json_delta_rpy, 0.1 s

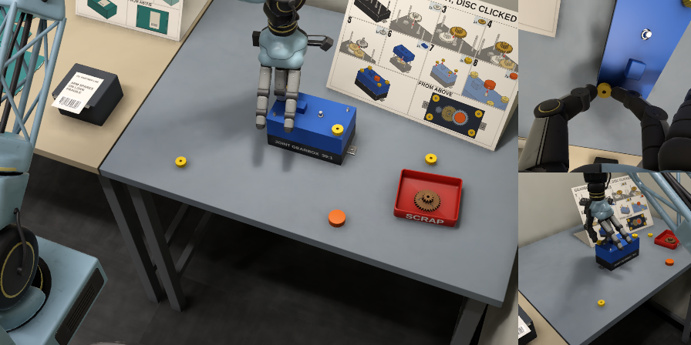R 748 -237 118, 1 0 -100, -98 -20 -1, 20, tips 0 -24 177, 30 128 154, 0 20 177, -30 126 155. Base. Camera -259 -683 1291, 52 28 -80, 39 -92 -6

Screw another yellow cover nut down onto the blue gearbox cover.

{"arm": {"position": {"x": 0.1, "y": 0.4, "z": 0.0}, "rotation": {"roll": 0.0, "pitch": -0.1, "yaw": -10.2}, "grip": 0.04, "thumb": {"thumb_x": 0.0, "thumb_y": 2.7, "thumb_z": -1.3}}}
